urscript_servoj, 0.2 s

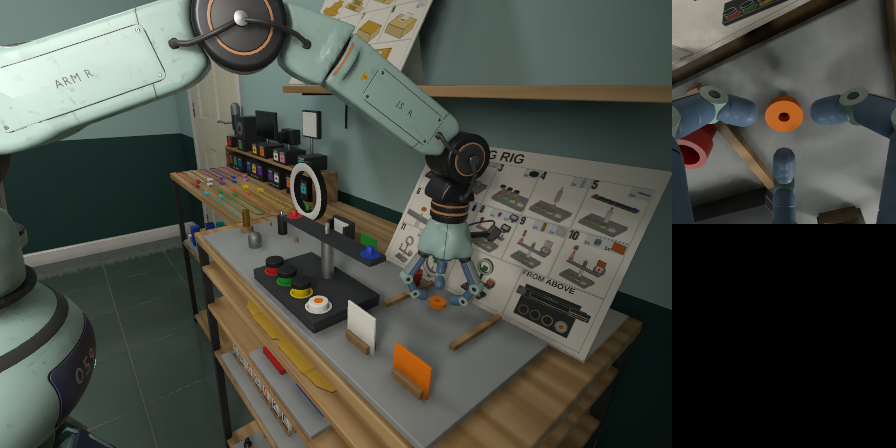R joints 4 55 62 0 56 122, 630 -45 847, 0 0 -100, -58 -81 0, 43, tips 0 -29 132, 26 15 133, -25 15 132. Torso joints 279. Base. Camera 281 -512 1195, 30 89 -35, 95 -32 1
servoj([0.0680, 0.9612, 1.0748, 0.0078, 0.9748, 2.1232])
rq_move(179)
set_thumb([0.000, -0.029, 0.132])
set_index([0.026, 0.015, 0.133])
set_middle([-0.025, 0.015, 0.132])
set_torso([0.279])
set_base([0.000, 0.000, 0.0000])

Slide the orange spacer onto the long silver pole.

servoj([0.0678, 0.9781, 1.0713, 0.0077, 0.9616, 2.1144])
rq_move(190)
set_thumb([0.000, -0.023, 0.133])
set_index([0.021, 0.013, 0.133])
set_middle([-0.021, 0.012, 0.132])
